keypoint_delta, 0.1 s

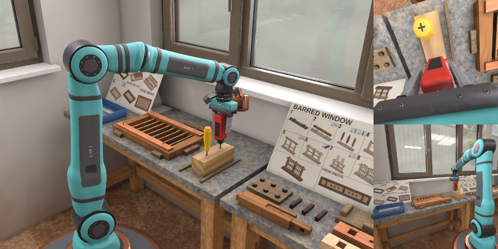R 139 630 1355, -5 100 -5, -70 0 72, 62. Camera 797, 0 41 91, 100 1 0

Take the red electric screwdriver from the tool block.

R494510495513500510513501510
